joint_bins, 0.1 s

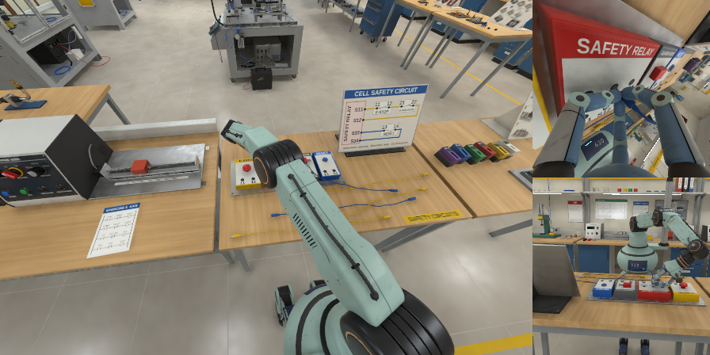R joints -21 68 43 -39 92 136, 577 77 71, -17 -70 -70, -18 -67 72, 5, tips 0 -8 142, 10 4 143, -11 3 143. Torso joints 275. Base. Camera 44 200 715, 58 -8 -81, -14 -99 0

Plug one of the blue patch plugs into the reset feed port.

128 128 128 128 128 128 0 128 128 128 128 128 128 128 128 128 128 128 128 128
